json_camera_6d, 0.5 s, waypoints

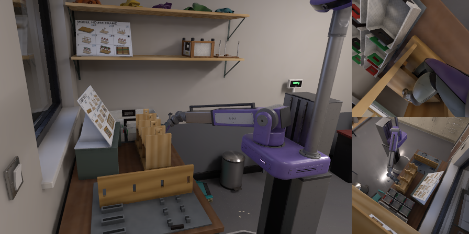R -177 95 1700, -96 0 -28, -10 93 34, 24, tips 15 28 122, 21 67 123, 4 67 123, -13 68 120, -27 74 108. Base. Camera 757, 3 -95 -31
{"arm": {"position": [-0.177, 0.095, 1.700], "rotation": [-0.264, -0.359, 0.895, -0.104, 0.933, 0.344], "gripper": 0.024, "thumb": [0.015, 0.028, 0.122], "index": [0.021, 0.067, 0.123], "middle": [0.004, 0.067, 0.123], "ring": [-0.013, 0.068, 0.120], "little": [-0.027, 0.074, 0.108]}, "base": [0.000, 0.000, 0.000]}

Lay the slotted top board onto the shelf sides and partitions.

{"arm": {"position": [-0.088, 0.086, 1.701], "rotation": [-0.311, -0.381, 0.871, -0.051, 0.921, 0.385], "gripper": 0.030, "thumb": [0.015, 0.025, 0.122], "index": [0.021, 0.070, 0.123], "middle": [0.004, 0.070, 0.123], "ring": [-0.013, 0.071, 0.120], "little": [-0.028, 0.074, 0.108]}, "base": [0.000, 0.000, 0.000]}
